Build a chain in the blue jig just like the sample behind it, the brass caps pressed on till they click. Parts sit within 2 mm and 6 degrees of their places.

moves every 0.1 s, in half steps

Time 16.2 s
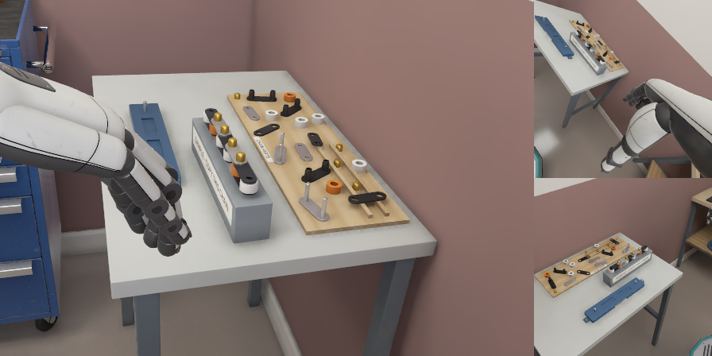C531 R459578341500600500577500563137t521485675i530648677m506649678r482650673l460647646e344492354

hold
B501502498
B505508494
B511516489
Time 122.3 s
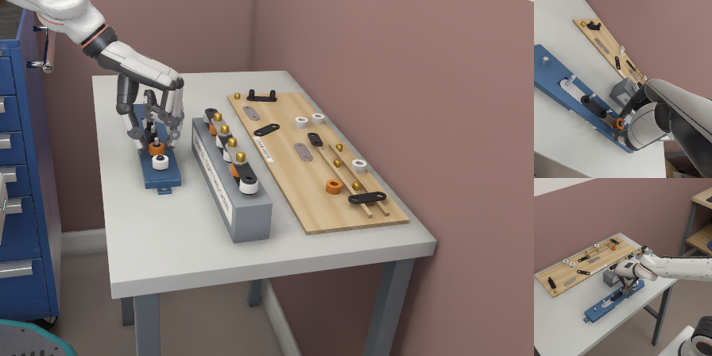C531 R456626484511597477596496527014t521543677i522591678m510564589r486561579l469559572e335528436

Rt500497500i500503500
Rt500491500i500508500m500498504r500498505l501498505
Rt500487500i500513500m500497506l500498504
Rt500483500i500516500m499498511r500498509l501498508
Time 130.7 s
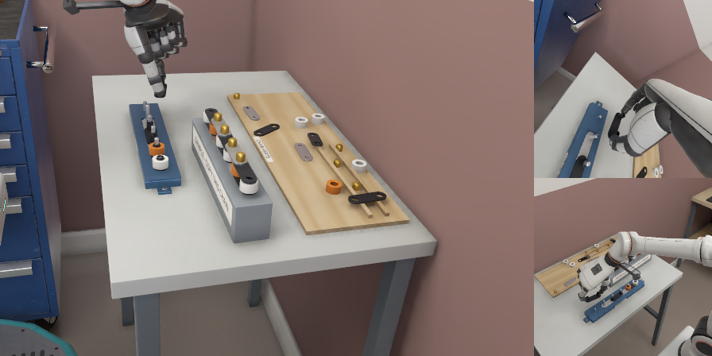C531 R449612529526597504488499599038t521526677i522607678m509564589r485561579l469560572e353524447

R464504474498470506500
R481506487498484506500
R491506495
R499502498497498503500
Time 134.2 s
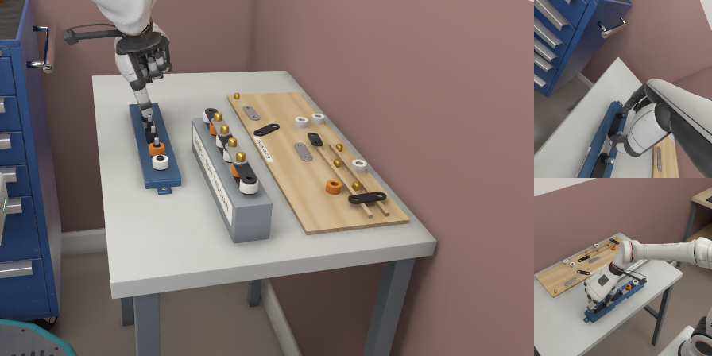C531 R443625526521598505474501597038t521526677i522607678m509564589r485561579l469560572e357524449

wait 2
Rt501510499i500491499
Rt500504500i500496500
Rt500499500i501500500
Rt500499500i500501500
Rt500498500i500502500
Rt500498500i500502500
Rt500497500i500503500
Rt500497500i500502500m500499503r500499502l500499502
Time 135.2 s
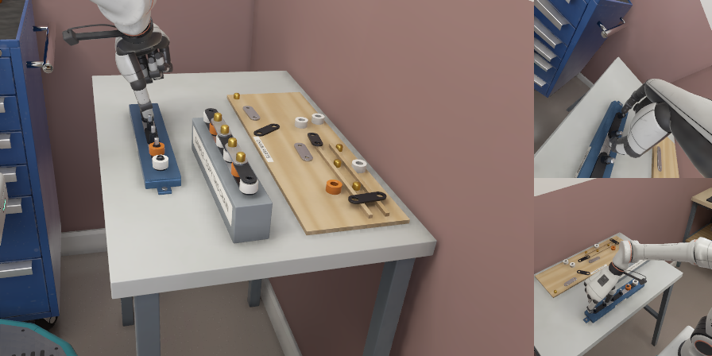C531 R443625526521598505474501597045t521522677i521611678m509564589r485561579l469560572e357524449

R498498499i500501500m500499508
R498494499t501500500i500499500m500499508r501497508l500497507
R501486498m500500509r501498505l501496506
R511476499500502500500m500499508r500496506l501498507
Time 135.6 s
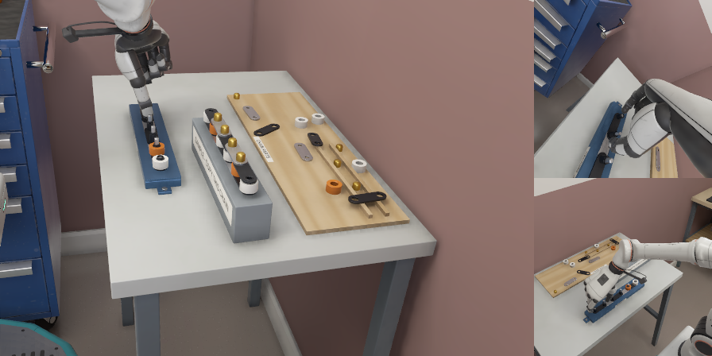C531 R444623526522598505474501597044t522521677i521611678m509563600r486558586l469556579e357524449

R523470500499504502500m500499506r500498505l501501504
R549474503499508502500l501501504
R581482505499514504500m500500502r500500503
R608492508500518506500r500501502
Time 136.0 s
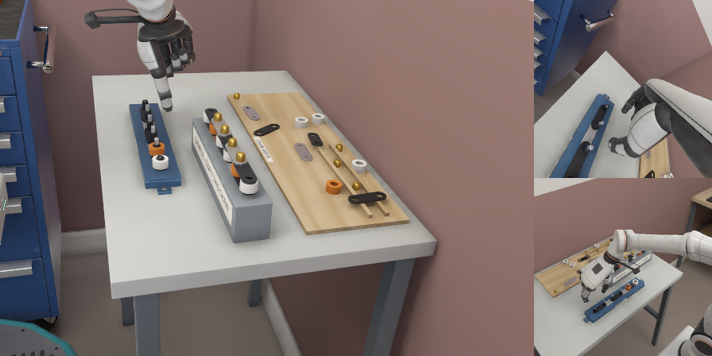C531 R457619527519598502482501598044t522521677i521611678m509562605r486556592l470556584e364524452

R620504509501520504500r500501502l500499501
R626508507501522504500
R628508508501522504500
R628508508501522502500
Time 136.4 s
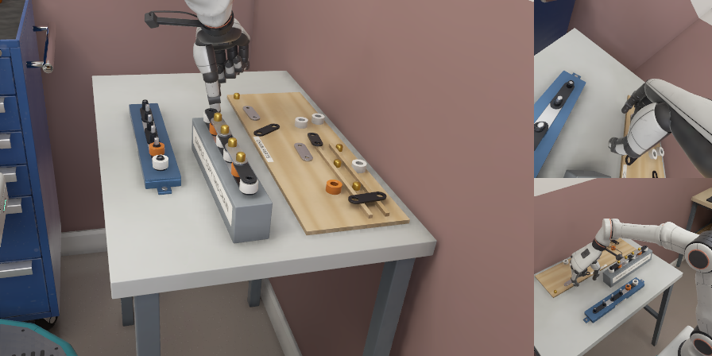C531 R484620529513599500498501600044t522521677i521611678m509562606r486557593l469555584e385530460

R628508510502524501500
R628508510502524501500
R628506510502522501500
R620506508502520501500
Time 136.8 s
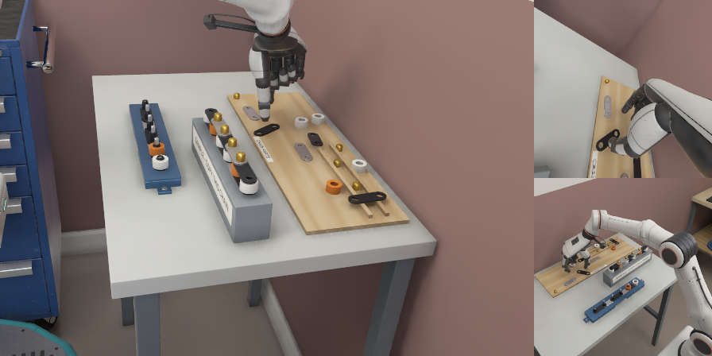C531 R512623531508600498515501599044t522521677i521611678m509562606r486557593l469555585e407542466

R608506506502518501500
R581504505502516499500
R555502504503510497500
R526496503501504496500
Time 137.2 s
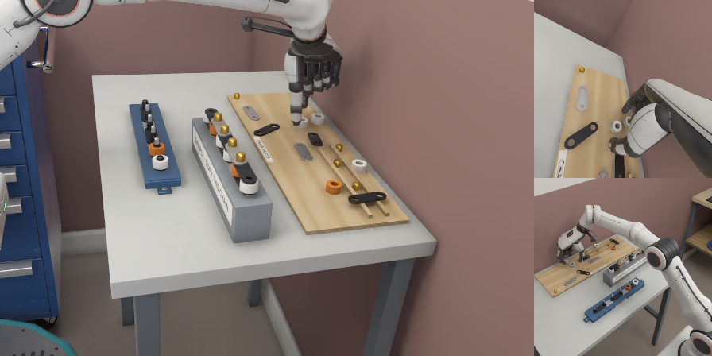C531 R527624532506600498524501597044t522521677i521611678m509562606r486557593l469555585e421555469

R508496500501502496500
hold
R499498498
Rt500502500i500499500
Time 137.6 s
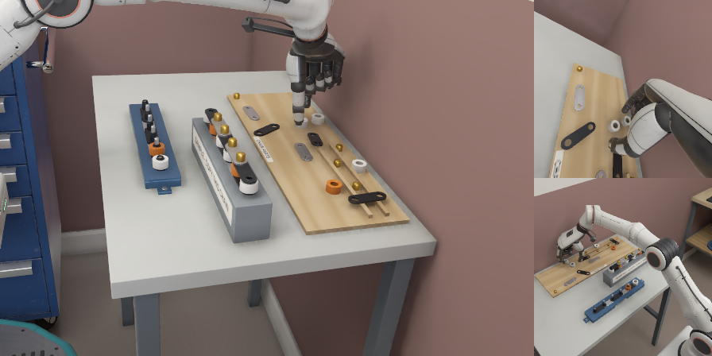C531 R528624532508600498524500597044t522521677i521611678m509562606r486557593l469555585e422556469

Rt500508500i500493500
R498498499t500513500i500488500
R498500499t500513500i500488500
Rt500504499i500496499m500500499
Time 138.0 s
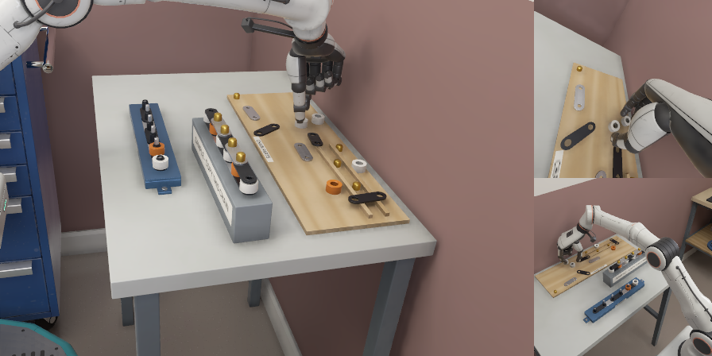C531 R528624532508600498524500597026t522534677i522600678m509562606r486557593l469555585e422556469

R498500499501500498500t500500499i500499500m499500500
R498500499t500501500i500498500m499500500
R498502499t500506499i500494499m500500499r499501499l501500499
R499504498t500509498i500491498m501500495r500500496l501501496
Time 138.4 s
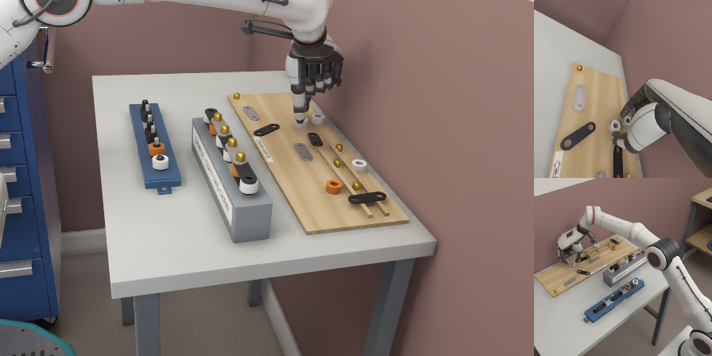C531 R528625532508600498524500597022t522536676i522597678m508562605r486557593l470555584e421555469

R499512498t499499500i499501500m500500501r500500501l501500500
R499518498t500500501i500501500m500500502r500500501l500500501
R498518499t500496501i500503501m500500503r500500503l500499502
R498514499t500502500i500497500m500501500r499500500
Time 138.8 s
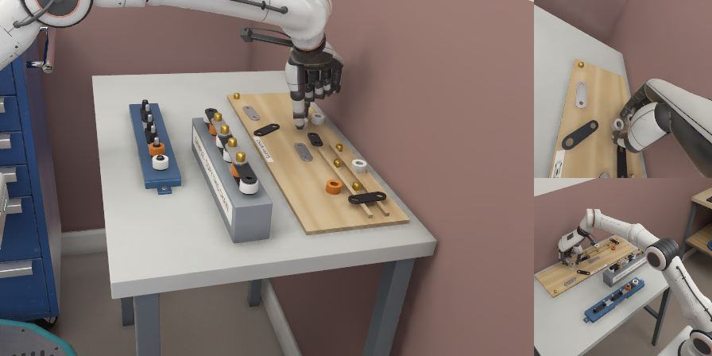C531 R528628532508600498524500597020t521538676i522596678m509561605r486557593l470555584e421556469

Rt500499500i499500500m500501501r500500501l500500501
Rt500499500i499500500
R499498498m500500501
hold
Rt500501500
Rt500504500i500496500
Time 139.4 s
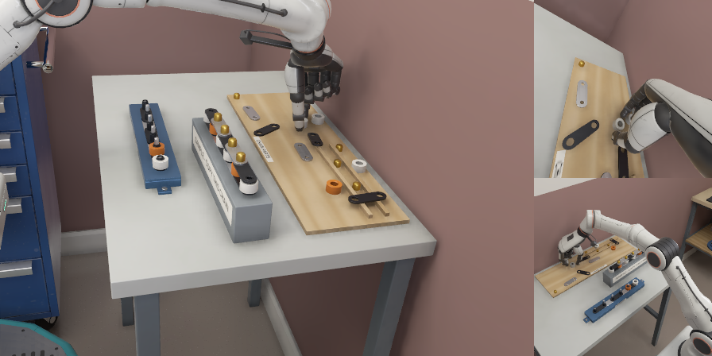C531 R528629532508600498524500597021t521537676i521596678m509562605r486557594l469555585e421556469

Rt500504500
Rt500504500i500496500
Rt500503500i500496500
Rt500503500i500496500
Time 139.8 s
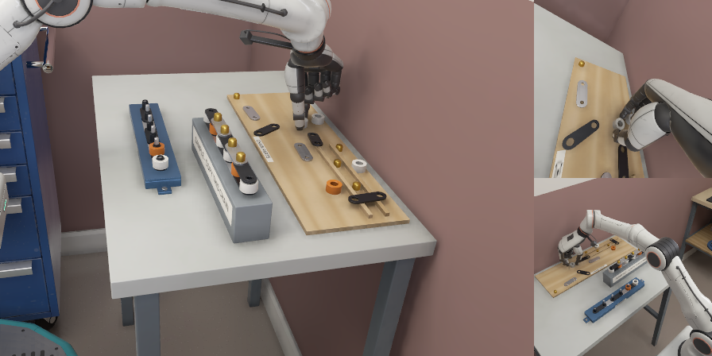C531 R528629532508600498524500597013t522542676i522592678m509562605r486557594l469555585e421556469

Rt500503500i500495500
Rt500499500i500499500
Rt500503499i500496499m500500499r500500498l501500499
Rt500508498i501493498m500499495r500500496l501500496
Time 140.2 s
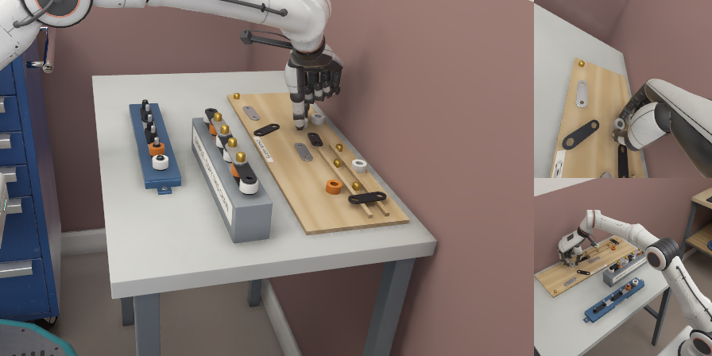C531 R528629532508600498524500597012t522543676i522589678m509562605r486557593l470555584e421556469

Rt501510497i501491497r500500496
Rt501509498m500500495r500500496l501501496
Rt501510498i501491498m500500495r500500496l501501496
Rr500500496
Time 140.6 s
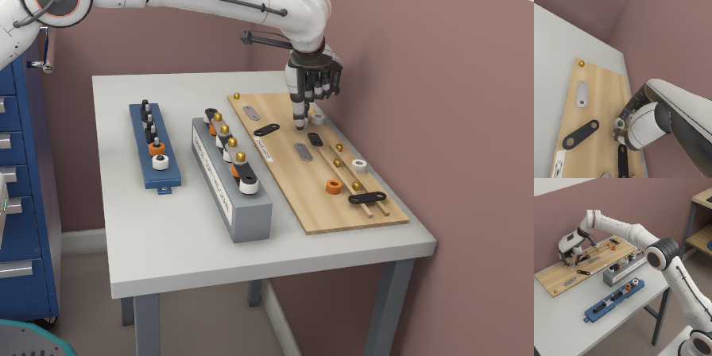C531 R528629532508600498524500597010t522544676i522589678m509562598r486557587l470556579e421556469

Rm500500496r500501496l500501497
Rm500500496r499501496l500501497
R494494498
R490488499m500500496r499501497l500501497
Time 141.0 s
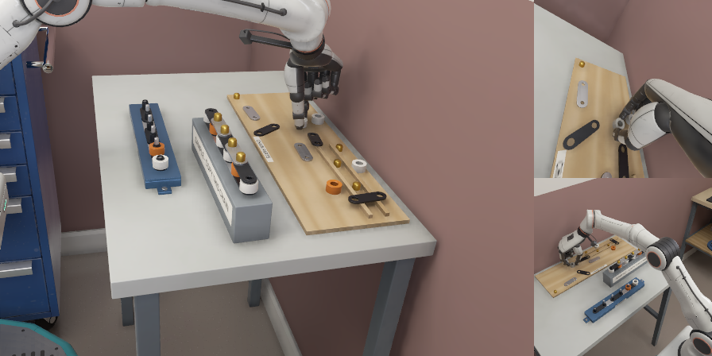C531 R528629532508600498524500597010t522544676i522589678m510562593r486557583l470558575e421555469

R467480499500502500500
R440476498500504500500m500501497r500502498l500501498
R409474498500506500500
R387476498500506500500m500502498r500502499l500501499
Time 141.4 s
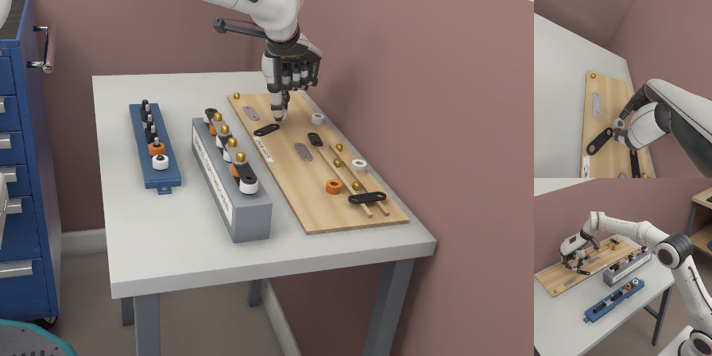C531 R516625532509600498527499596010t522544676i522589678m510563590r486559581l469559573e410544467

R374480499500506500500
R366480499499506502500t501509498r499502499
R364482498497508503500
R364480498497508503500
